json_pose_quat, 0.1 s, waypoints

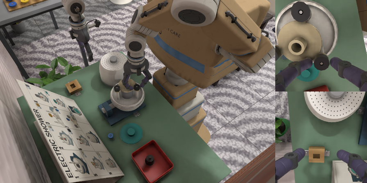R 369 -208 187, 0 0 -100, 1 100 0, 50, tips 0 -34 146, 0 33 147. L 274 36 157, 0 1 -100, -96 30 1, 27, tips 0 22 145, 0 -21 146. Base. Camera 565 477 831, -33 -49 -80, -83 56 0
{"right": {"position": [0.369, -0.208, 0.187], "rotation": [0.001, 0.004, 1.000, 0.001], "gripper": 0.050, "thumb": [0.000, -0.034, 0.146], "index": [0.000, 0.033, 0.147]}, "left": {"position": [0.274, 0.036, 0.157], "rotation": [0.001, -0.593, 0.805, 0.004], "gripper": 0.027, "thumb": [0.000, 0.022, 0.145], "index": [0.000, -0.021, 0.146]}, "base": [0.000, 0.000, 0.000]}

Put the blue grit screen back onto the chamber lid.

{"right": {"position": [0.369, -0.208, 0.188], "rotation": [-0.001, 0.004, 1.000, -0.003]}, "left": {"position": [0.276, 0.037, 0.193], "rotation": [0.001, -0.641, 0.768, 0.004], "gripper": 0.032, "thumb": [0.000, 0.025, 0.146], "index": [0.000, -0.024, 0.146]}}
